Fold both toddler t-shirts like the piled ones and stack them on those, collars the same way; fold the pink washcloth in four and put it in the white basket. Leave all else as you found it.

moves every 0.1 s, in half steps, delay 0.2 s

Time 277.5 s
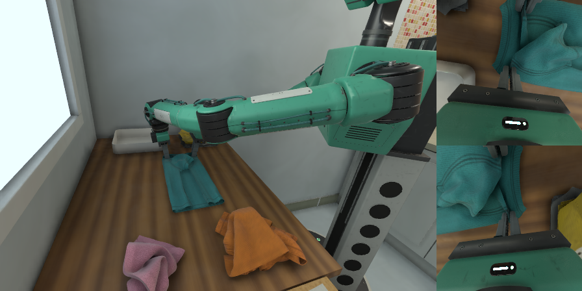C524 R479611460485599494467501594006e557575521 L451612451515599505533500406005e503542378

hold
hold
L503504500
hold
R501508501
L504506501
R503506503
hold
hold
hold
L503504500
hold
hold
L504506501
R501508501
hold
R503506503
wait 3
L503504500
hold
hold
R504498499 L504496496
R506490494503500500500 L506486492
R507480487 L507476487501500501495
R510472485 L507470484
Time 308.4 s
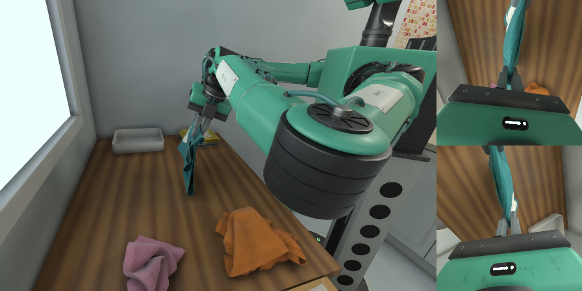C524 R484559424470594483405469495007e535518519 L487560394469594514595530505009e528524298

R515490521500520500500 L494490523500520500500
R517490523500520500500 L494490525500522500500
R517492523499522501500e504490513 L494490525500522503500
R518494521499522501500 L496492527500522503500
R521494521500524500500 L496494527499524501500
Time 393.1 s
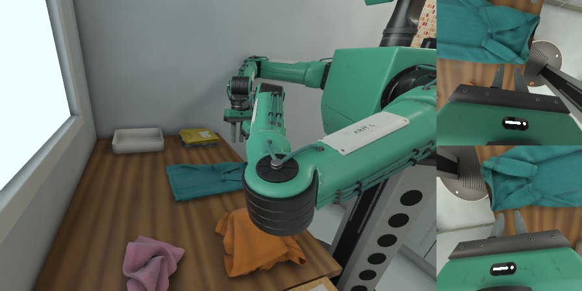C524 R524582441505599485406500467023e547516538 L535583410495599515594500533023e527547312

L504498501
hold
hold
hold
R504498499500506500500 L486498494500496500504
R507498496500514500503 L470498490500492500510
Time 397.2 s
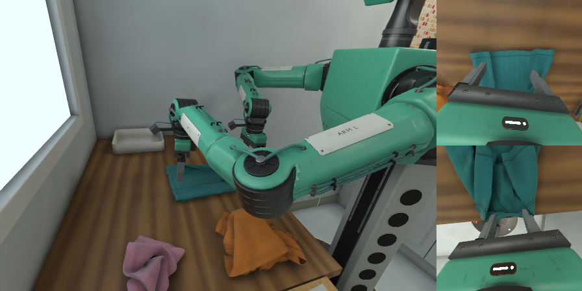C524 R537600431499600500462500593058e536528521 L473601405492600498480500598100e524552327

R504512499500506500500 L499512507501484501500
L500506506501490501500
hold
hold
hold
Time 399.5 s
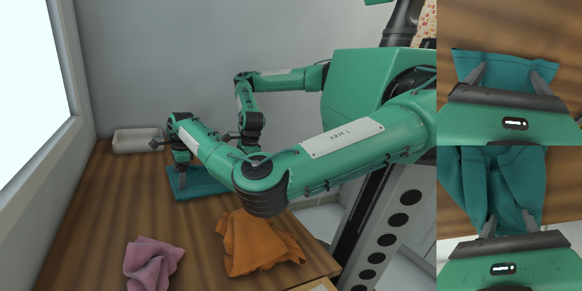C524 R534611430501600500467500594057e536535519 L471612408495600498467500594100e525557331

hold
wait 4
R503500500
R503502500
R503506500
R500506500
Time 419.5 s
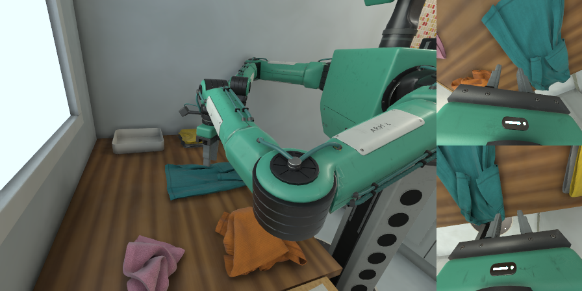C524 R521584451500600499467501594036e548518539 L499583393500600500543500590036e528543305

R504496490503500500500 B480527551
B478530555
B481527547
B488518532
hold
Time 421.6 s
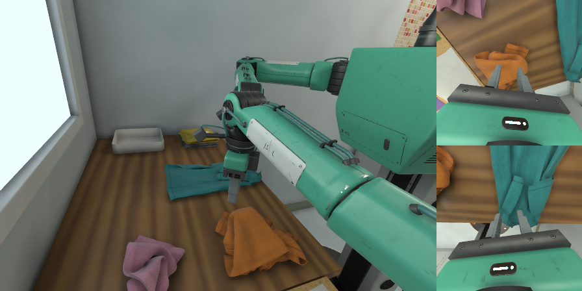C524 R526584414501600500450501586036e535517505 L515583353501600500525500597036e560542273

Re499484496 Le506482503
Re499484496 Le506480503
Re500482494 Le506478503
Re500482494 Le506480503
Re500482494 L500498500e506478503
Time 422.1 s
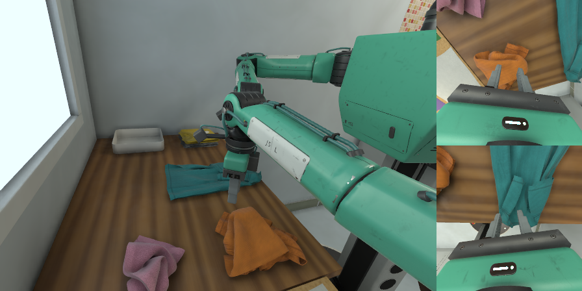C524 R525584414501600500450501586036e535512505 L515583352501600500525500597036e562536273

Re500480494 Le504478504
Re500482494 Le504478504
Re500482494 Le504478504
Re500482494 Le506478506
R504498499e500480492 Le506476506
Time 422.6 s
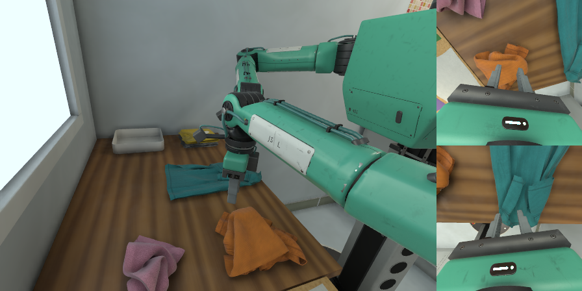C524 R525584414501600500450501586036e535507503 L515583352501600500525500597036e563530273

Re500480492 L503498500e506476506
R503498500e500486494 Le504482504
Re500490497 Le501488504
Re500492497 Le500492503
L500496500
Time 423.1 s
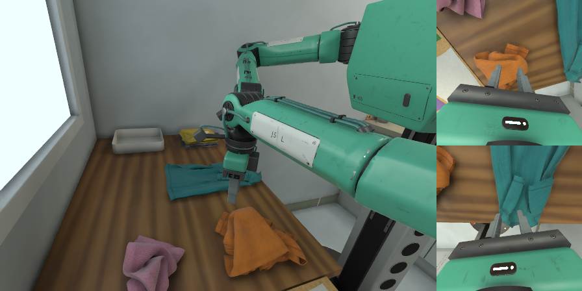C524 R526584414501600500450500586036e535503502 L515583352501600500525500597036e565525274

hold
L503496500
hold
hold
R501496501 L501498504
R497496511 L501498524500498500500
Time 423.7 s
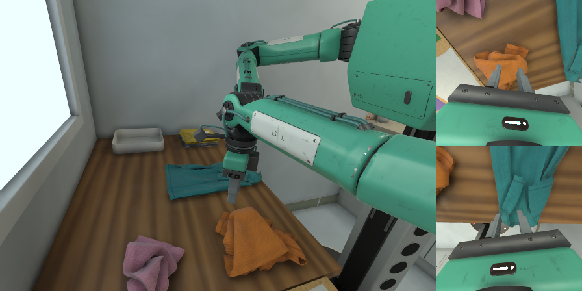C524 R526584414501600500450500586036e535502502 L515583352500600500525500597036e565524274

R493498521 L500500548500496500500
R491500531500502500500 L500500568500496500500
R490500535 L499502576500494500500
R487498538500502500500 L499502582500494500500
R486498540500502500500 L499504585500494500500
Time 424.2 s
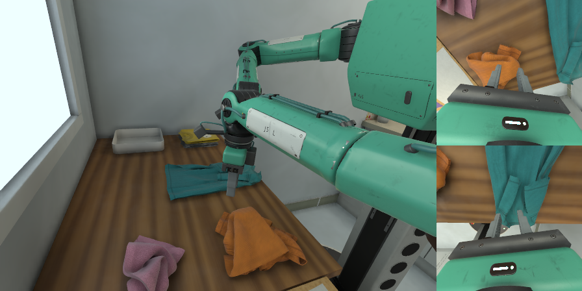C524 R524584418501600500450500587036e538501507 L514583363501600500523500597036e560527284

R484500544 L498504586500494500500e471508576
R484500547500502500500 L498506586501492501500e474506576
R484500547501504501500 L498508583500492503500
R486498548 L499510579501492501500
R483498548500502500500 L501510575501492501500
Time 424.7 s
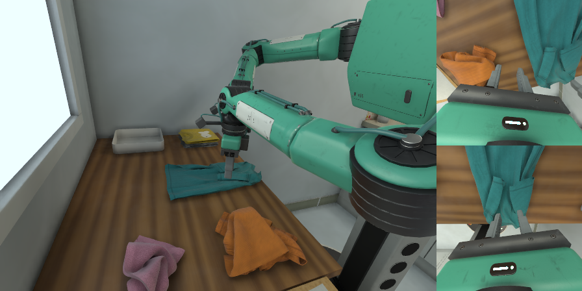C524 R519584431500600500452500588036e543499515 L513585388500600500515500599036e553530303

R481498549500504500500 L500510568500492500500
R481500552 L501512558500492500500
R481500552e520488523 L501512550501494501500
R483498548500502500500 L503514542501496501500
R481498547500504500500 L501516538500496500500
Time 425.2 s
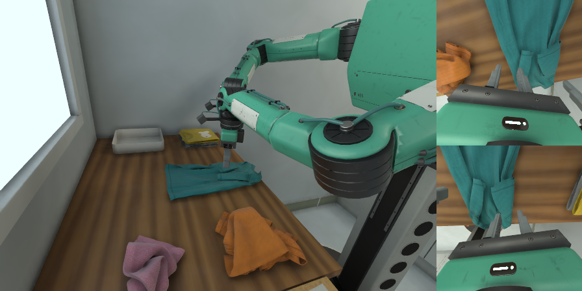C524 R513585445500600500454500589036e550497524 L513589405500600500509500600036e551532320

R483498548501504501500 L501518533
R484498547501504501500 L501518530501498501500
R484498544 L501518524501498501500
R484498541500502500500 L503518523
R487498538 L503518514500498500500
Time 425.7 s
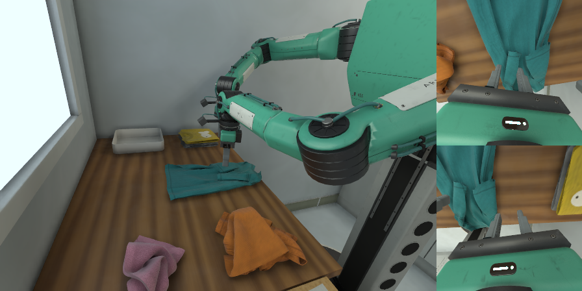C524 R508585458500600500457500590036e556495529 L513594414500600500506500600036e551534329

R488498534500502500500 L503518511e500500517
R490500530 L503516506
R491498523501502501500 L503512503501498501500
R496498513 L503506500
hold
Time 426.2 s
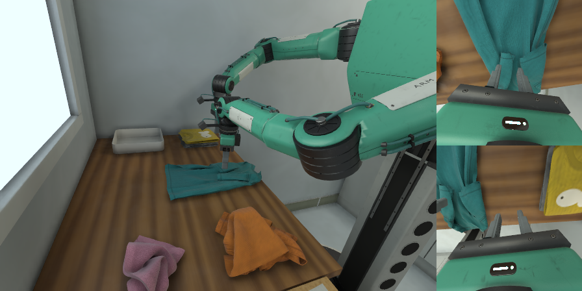C524 R505585467500600500458500591036e560495533 L513599417500600500505500600036e552535333

hold
hold
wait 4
L503512494500500500503
L503524492500500500505
L506534489
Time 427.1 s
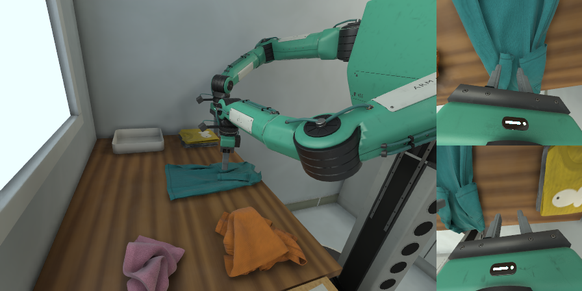C524 R505585467500600500459500591036e560495533 L513600417500600500504500600039e552536332

L506536489499500501500
L506538489
L504530490
L503516494500500500500
L503504497
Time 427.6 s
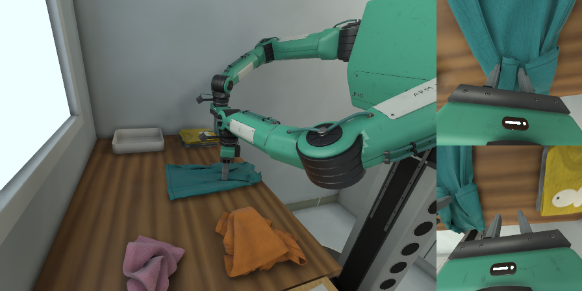C524 R505585467500600500459500591036e560495533 L513610415500600499504501600041e555540332

hold
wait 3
L501498499500500500493
hold
hold
hold
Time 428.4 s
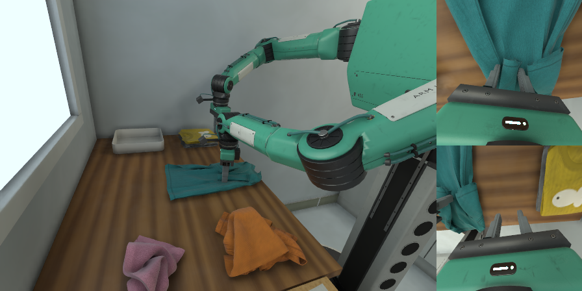C524 R505585467500600500459500591036e560495533 L513610415500600499504501600034e555540332

L503498497500500500493
hold
hold
hold
L501498499500500500493
hold
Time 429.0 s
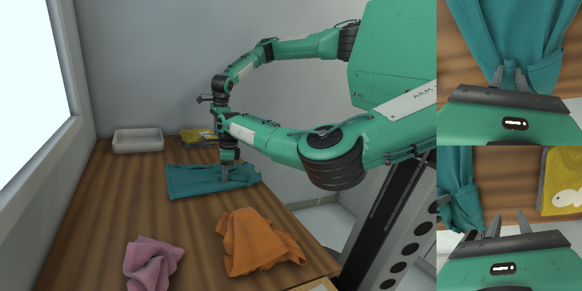C524 R505585467500600500459500591036e560495533 L514610415500600499504501600027e555540332

hold
hold
L503496500500500500493
hold
L501498499
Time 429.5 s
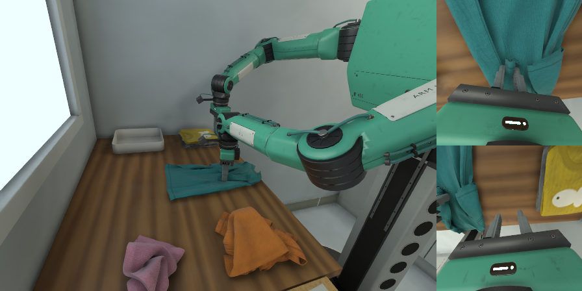C524 R505585467500600500459500591036e560495533 L514610415500600499504501600013e555540332

hold
L503498497500500500495
hold
hold
hold
L501498499501500501495
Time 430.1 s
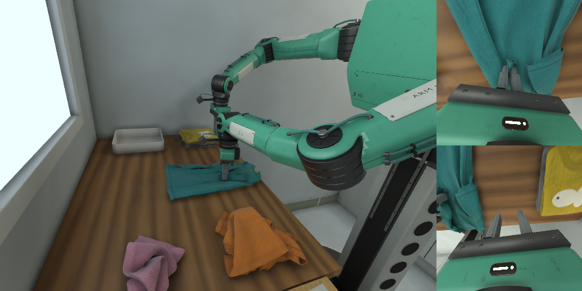C524 R505585467500600500459500591036e560495533 L514610415500600499504501600007e555540332

hold
hold
hold
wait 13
R501498493 L504488499500498500500
R501498490e489496491 L504478499500494500500
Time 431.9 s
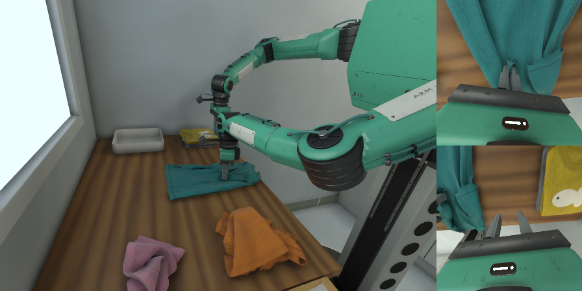C524 R505585467500600500459500591036e560495533 L514610415500600500504500600005e555540332

R503498489 L506470497500490500500
R503500489 L506468497500488500500
R504502487 L509466497500488500500
R504500487 L510466496500488500500
R504500484500498500500 L510466493500486500500e493490490
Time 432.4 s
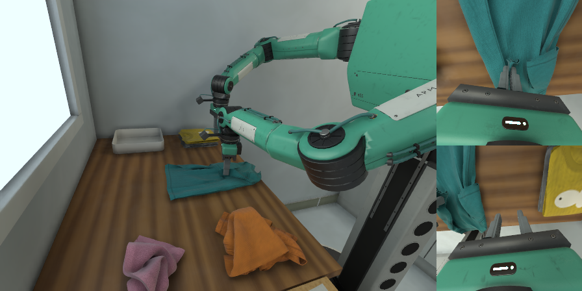C524 R505586465500600500459500591036e558494531 L515603414500600500496500600005e554539330

R503500483 L511466492500486500500
R503500483 L513468490500484500500
R503500483 L516472490500480500500
R503502483 L517472486500474500500
R503502483 L520474480500470500500
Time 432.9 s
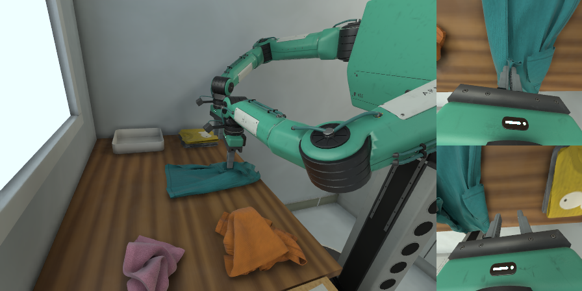C524 R505586461500600500458500591036e556495530 L517595413500600500482500598005e553538327

R503500483 L524474473500468500500
R504500482500498500500 L527476470500468500500
R504502482 L530476465500466500500
R504502482 L530480462499466499500e512510466
R503502480 L529484461499466499500e513510465
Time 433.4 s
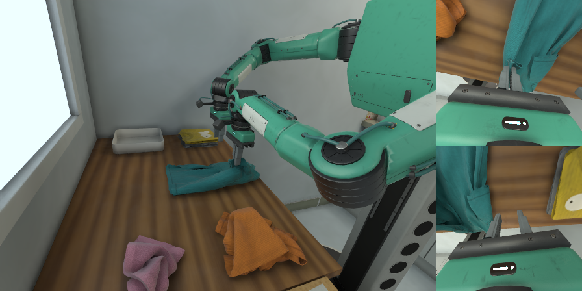C524 R505587456500600500457500590036e554496527 L524588405500600500452500588005e556541319

R503502480 L527488462500466500500e517514466
R504502482 L526494463500468500500e521516468
R504500482 L524498465500470500500e521516470
R504500482500498500500 L524502465500472500500e520516472
R503502483 L524506465500472500500
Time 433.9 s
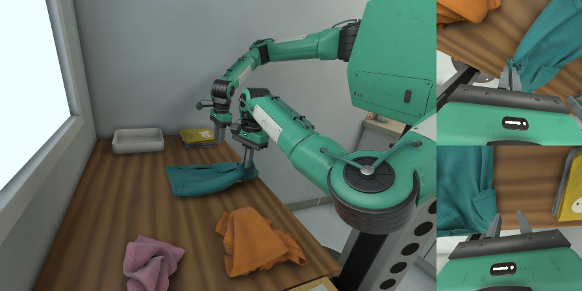C524 R506588451500600500457500590036e551497525 L530586396500600500429500570005e561544310

R503502483 L520506466500474500500
R503502483 L520508466499476499500
R503500483 L520512466499476499500
R504500484 L520514469500476500500
R504500484 L519514470500478500500
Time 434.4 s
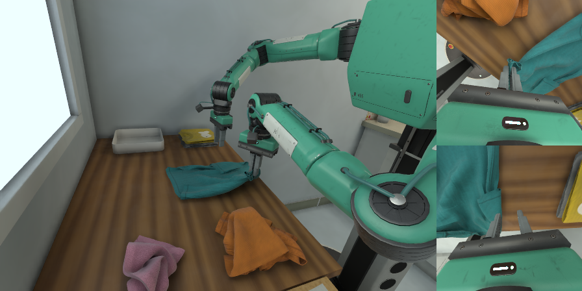C524 R506589447500600500456500590036e549499522 L535589387500600500415501552005e567549302

R503500486500498500500 L516514470500480500500
R502500487 L514516472500482500500
R503500489 L513516476500482500500
R503500489 L513514479500484500500
R501500490 L511512480500486500500
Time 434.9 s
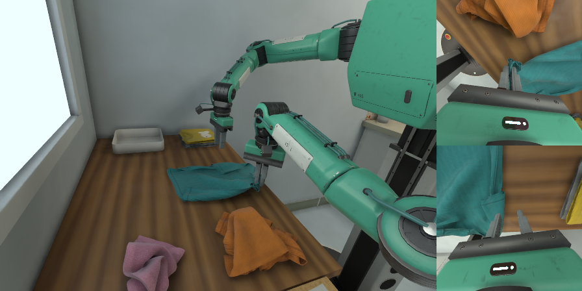C524 R506590444500600500456500590036e547500520 L539593381501600500407501538005e574553296

L509508486
R503498497
Re496496496
hold
hold
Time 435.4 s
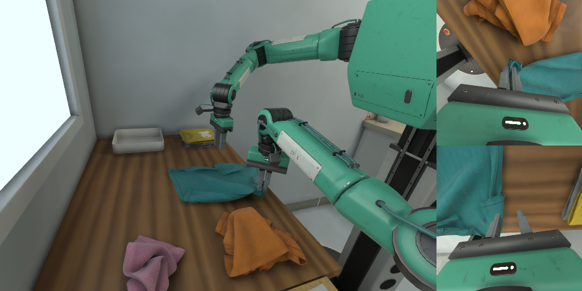C524 R506590443500600500456500590036e547500519 L540595379501600500405501532005e577554294

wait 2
L501498499
R504498496
R509504483
R516512470
R520518461500502500500
R522520456
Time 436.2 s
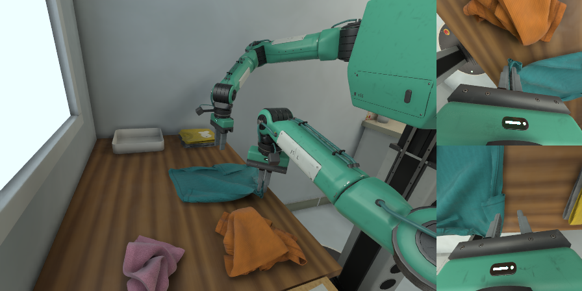C524 R507591441500600500456500590036e545501517 L540595379501600500405501532005e577554294

R523522455
R524526456499502501500e480518466
R521528462
R519528468500502500500
R514528477500502500500
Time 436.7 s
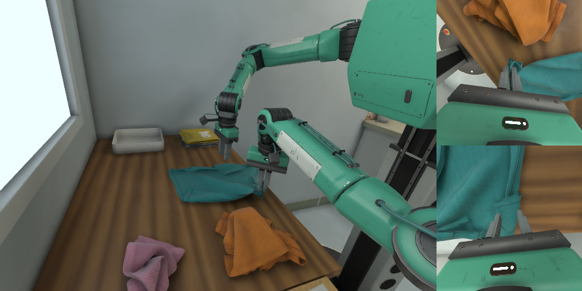C524 R513598429500600499457501590036e541505510 L540595379501600500405501532005e577554294

R510528485
R509528492500502500500
R506526494
R504524496
R504522499
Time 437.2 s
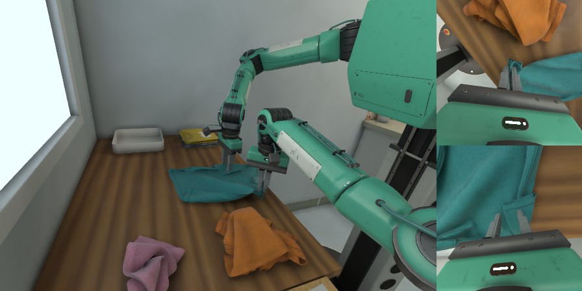C524 R515605426501600500459501591036e540511506 L540595379501600500405501532005e577554294

R504518499
R501514499
R501508499
hold
hold
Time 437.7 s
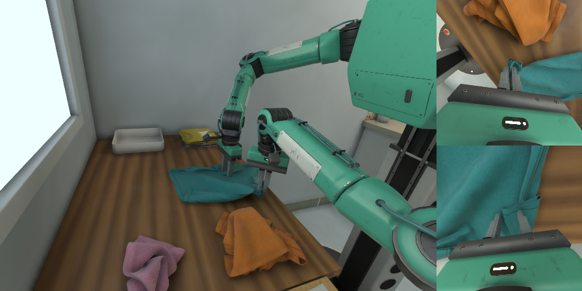C524 R515611426500600500459500591036e540513504 L540595379501600500405501532005e577554294

hold
R501500501500500500492
R501500504500500500490
R501500504501500501490
R501500504500500500490
R500500506500500500490
